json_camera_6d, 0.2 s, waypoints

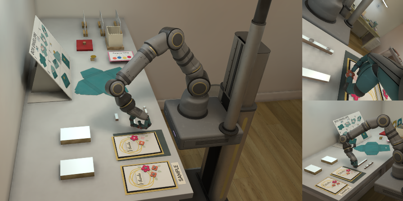R -46 116 1335, -7 81 58, 97 18 -14, 9, tips 15 24 90, 15 53 92, 6 37 59. Base. Camera 900, 7 -81 -58
{"arm": {"position": [-0.046, 0.116, 1.335], "rotation": [0.217, -0.557, 0.802, 0.973, 0.185, -0.136], "gripper": 0.009, "thumb": [0.015, 0.024, 0.090], "index": [0.015, 0.053, 0.092], "middle": [0.006, 0.037, 0.059]}, "base": [0.000, 0.000, 0.000]}

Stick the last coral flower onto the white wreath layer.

{"arm": {"position": [-0.034, 0.149, 1.311], "rotation": [0.218, -0.557, 0.801, 0.973, 0.185, -0.135], "gripper": 0.008, "thumb": [0.015, 0.024, 0.090], "index": [0.015, 0.052, 0.091], "middle": [0.005, 0.037, 0.060]}, "base": [0.000, 0.000, 0.000]}
